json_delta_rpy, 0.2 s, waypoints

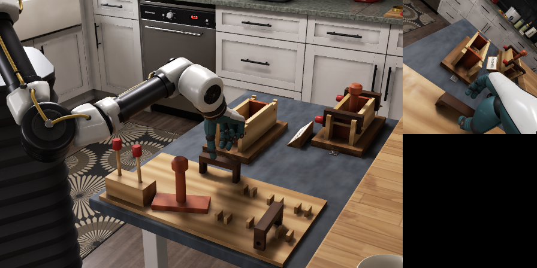R 448 -363 86, 0 0 -100, 86 51 0, 43, tips 15 18 125, 23 76 126, 6 76 125, -10 40 66, -21 39 60. Base. Camera -92 -1276 638, 43 79 -43, 88 -48 -1

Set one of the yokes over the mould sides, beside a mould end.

{"arm": {"position": {"x": 0.9, "y": 0.1, "z": -10.5}, "rotation": {"roll": 0.2, "pitch": 0.0, "yaw": -0.1}, "grip": 0.35, "thumb": {"thumb_x": 0.0, "thumb_y": 5.1, "thumb_z": 0.0}, "index": {"index_x": 0.0, "index_y": -5.0, "index_z": 0.0}, "middle": {"middle_x": 0.0, "middle_y": -4.2, "middle_z": 0.0}, "ring": {"ring_x": -0.1, "ring_y": 0.9, "ring_z": -0.2}, "little": {"little_x": 0.3, "little_y": 0.1, "little_z": 0.1}}, "base": {"forward": 0.5, "left": 0.3, "turn_left": 0.0}}
